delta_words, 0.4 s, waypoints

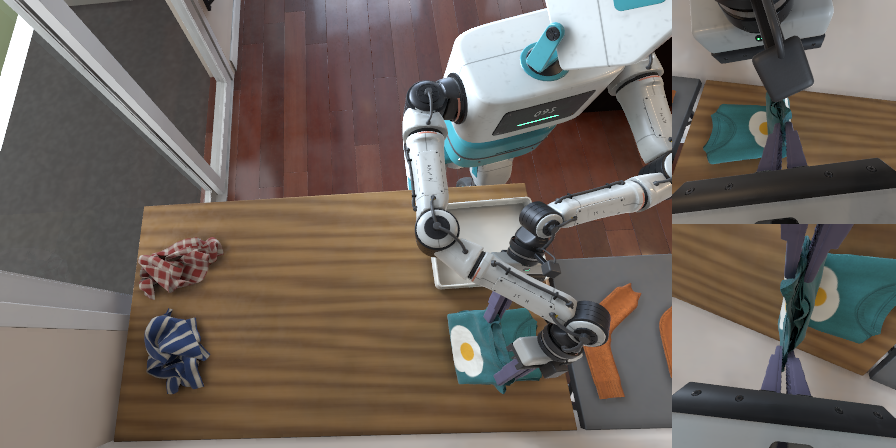R 314 907 -84, -30 85 -43, 93 36 5, 8. L 307 905 50, -23 68 -70, -93 -36 -5, 8. Base. Camera 1899, -7 95 30, 100 7 0

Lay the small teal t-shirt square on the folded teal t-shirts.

R right 28 down 27 away 2 tipleft 2 close 1 L right 28 down 27 away 1 tipleft 2 close 1
